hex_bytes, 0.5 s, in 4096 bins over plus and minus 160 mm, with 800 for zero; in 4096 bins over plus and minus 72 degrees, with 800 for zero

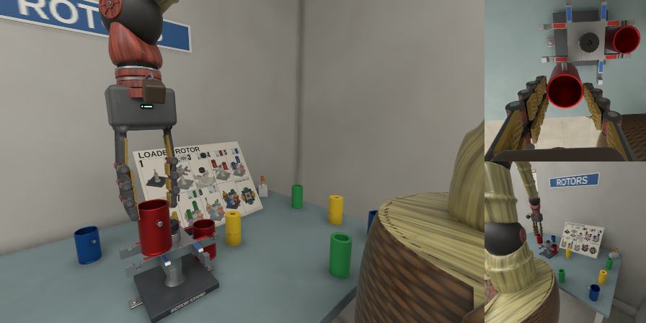R -154 126 349, 1 100 0, 80 -1 61, 51. Base. Camera 349, 0 18 98, 100 2 0

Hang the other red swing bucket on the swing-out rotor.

A8E6B98D47FE7FB7F2A73800800800
